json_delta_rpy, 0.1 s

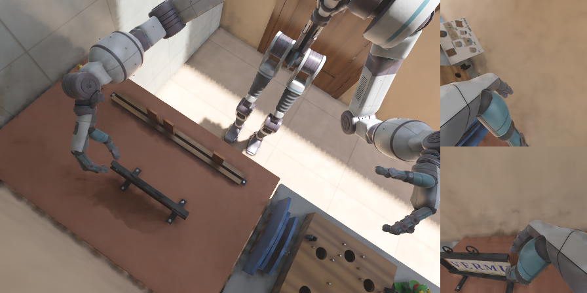R 827 -373 153, 7 71 -71, 99 -13 -2, 34, tips 22 31 153, 30 85 155, 6 86 154. L 582 365 433, 58 -81 -7, -79 -59 16, 119, tips 21 13 152, 30 -130 154, 6 -130 154. Base. Camera 911 -35 977, -38 -5 -92, -48 86 15

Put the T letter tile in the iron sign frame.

{"right": {"position": {"x": -11.5, "y": -11.6, "z": 5.5}, "rotation": {"roll": 0.0, "pitch": 0.0, "yaw": 0.5}}}
